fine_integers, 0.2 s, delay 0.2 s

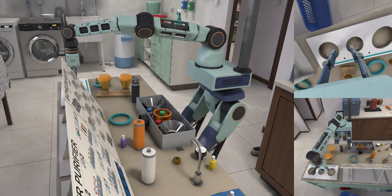R 719 -136 878, 0 -1 -100, -2 -100 1, 53. Base. Camera 753 1117 1361, -29 -86 -41, -95 31 2
71878,-13584,87757,31341,-358,40,5262,0,0,0

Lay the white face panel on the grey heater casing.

72004,-13447,85499,31338,-353,77,5262,0,-11,1
